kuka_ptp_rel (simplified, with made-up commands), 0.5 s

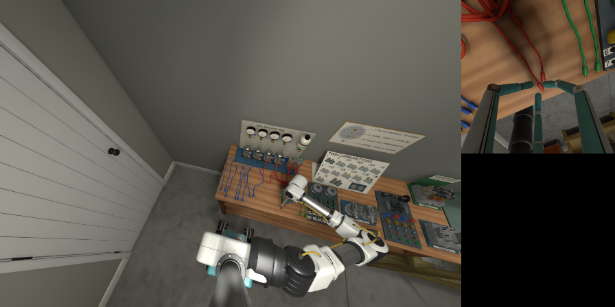R joints 50 64 -79 124 68 -83 -155, 385 -290 58, -14 -1 -99, -82 -57 12, 23, tips 0 -18 199, 16 9 200, -15 9 199. Torso joints 535. Base. Camera 39 6 1184, 49 13 -86, 25 -97 -1

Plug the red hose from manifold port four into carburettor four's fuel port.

PTP_REL {A1 -1.08, A2 -1.45, A3 -3.21, A4 -2.64, A5 -3.67, A6 4.11, A7 1.36}
GRIP(22.6)
